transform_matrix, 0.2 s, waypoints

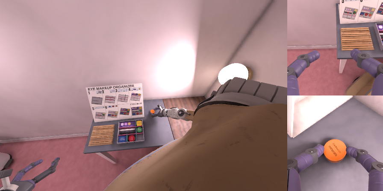R 365 -425 18, 76 12 -64, 15 -99 0, 35, tips 0 -26 146, 0 25 146. L 390 215 260, 62 -44 -64, -58 -81 0, 52, tips 0 34 146, 0 -34 146. Base. Head -41 48. Camera 72 -52 754, 50 -44 -74, -66 -75 0
right matrix: 0.637 0.154 0.755 0.365 0.099 -0.988 0.118 -0.425 0.764 0.000 -0.645 0.018; gripper: 0.035; thumb: 0.000 -0.026 0.146; index: 0.000 0.025 0.146
left matrix: 0.525 -0.579 0.624 0.390 -0.373 -0.815 -0.443 0.215 0.765 0.000 -0.644 0.260; gripper: 0.052; thumb: 0.000 0.034 0.146; index: 0.000 -0.034 0.146
base: 0.000 0.000 0.000
head: -0.723 0.838

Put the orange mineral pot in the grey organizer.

right matrix: 0.637 0.154 0.755 0.365 0.099 -0.988 0.118 -0.425 0.764 0.000 -0.645 0.036; gripper: 0.020; thumb: 0.000 -0.017 0.144; index: 0.000 0.012 0.142
left matrix: 0.525 -0.579 0.624 0.390 -0.373 -0.815 -0.443 0.215 0.765 0.000 -0.644 0.261; thumb: 0.000 0.035 0.146
